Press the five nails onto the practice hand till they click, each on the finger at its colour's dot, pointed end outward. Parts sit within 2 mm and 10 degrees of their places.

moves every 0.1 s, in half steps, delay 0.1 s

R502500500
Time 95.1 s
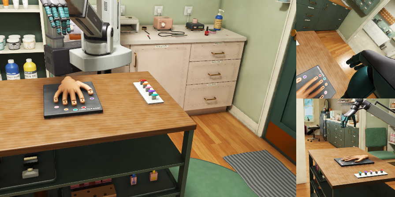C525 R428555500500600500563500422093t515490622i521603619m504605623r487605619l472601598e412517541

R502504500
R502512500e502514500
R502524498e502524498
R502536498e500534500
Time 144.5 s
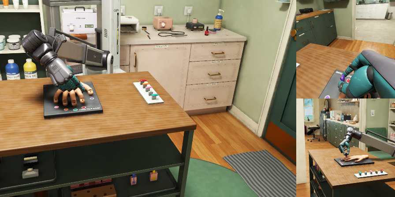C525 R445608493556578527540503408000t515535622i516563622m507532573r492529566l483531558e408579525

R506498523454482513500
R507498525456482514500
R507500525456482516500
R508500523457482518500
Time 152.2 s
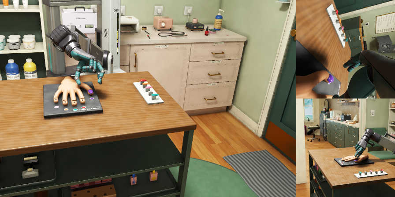C525 R449610513509579439599489500065t515507622i524588623m506586623r491531578l482532570e420582563

R504496491516540489500t500506500i500489500m500489500
R505496493516540487500t500506500i500490500m500489500
R505496493515538485500t500506500i500490500m500495500
R504498491513536485500t500507500i500495500m500495500
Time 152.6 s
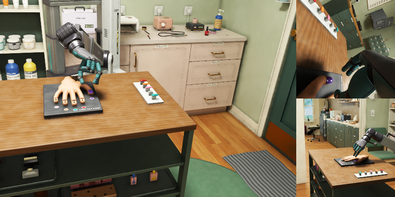C525 R450609512499586449593482469042t515516622i524573623m506572623r491531578l482532570e425581566

R504498491513534485500t500508500i500495500m500496500
R504500491515534485500t500509500m500497500
R504500491517534484500t500505500i500498500
R502502491518534486500t500501499i500499500m500499500
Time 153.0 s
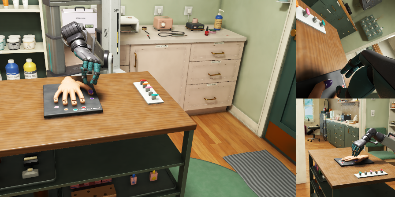C525 R450609511497591459579478443026t515525622i524566623m506566623r491531578l482532570e429580566

R502502491516534487500t500505498i500497499m500497499r500500497l501500499
R502504491515532485500t500502500i500501500m500499500r500500499l501500500
R502504491517532484500i500501500m500501500
R501504494517534484500l500500501
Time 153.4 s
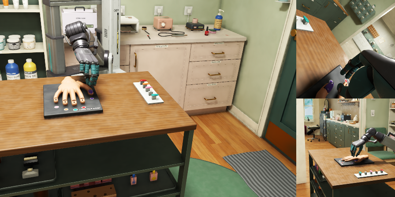C525 R450610510499596472560478423020t515530621i524564622m506564622r491531577l482532570e433579565

R501504496514532487500
R501502496510526490500
R501502496509518492500
R500502498507514495500
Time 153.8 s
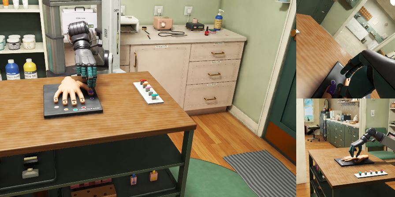C525 R451611509503598483538483409022t515529622i524566623m506566623r492531578l482532570e435578564

R500502498504508497500
hold
R502500500
R502500500500500500500
hold
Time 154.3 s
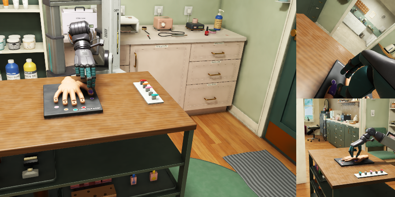C525 R450611509505599486532485406022t515529622i524566623m506566623r492531578l482532570e436577563

R502506498
R502518498
R502524498
R502522500
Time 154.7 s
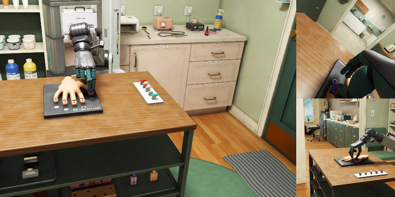C525 R451613509505599486531485406022t515529622i524566623m506566623r492531578l482532570e436579563

R502518500
R502516500
R502516498
R501520496
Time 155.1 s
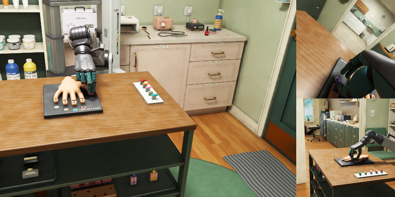C525 R451616509505599486531485406020t515531621i524566623m506566623r492531578l482532570e436582564

R501522496t500498501
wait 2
Rt499496502
hold
R505508495t500499501i500499500m500498500l501500500
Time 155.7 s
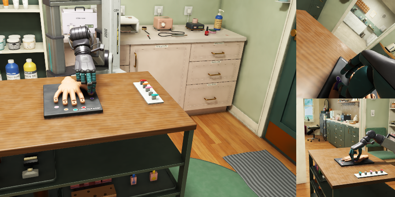C525 R451616510505599486532485406020t515531620i524566623m506566623r492531578l482532570e436582563

R508490500500500500500t501503500i500497500m500497499r500499496l501500497
R521470512502500502500t501505499m500497499l502499496
R536452530502502502500t500498501i500502500m500502500r500500501l500501502
R555454545504502501500m500503501l500501502
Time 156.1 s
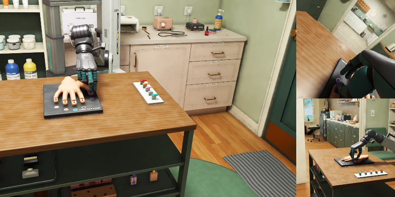C525 R454612511504599488531487406015t515534620i524563623m506563622r492530575l483531567e440576566

R570466556504500501500
R577480563506500501500l500500501
R582490566506500501500
R582500566506500501500l500500501
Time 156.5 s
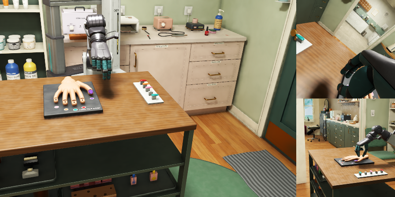C525 R466606523503599490531490405022t515529622i524566623m506566623r492531578l482532570e450572573

R582508566506500501500
R579514564506500501500
R579520564506500501500
R575524561506500501500
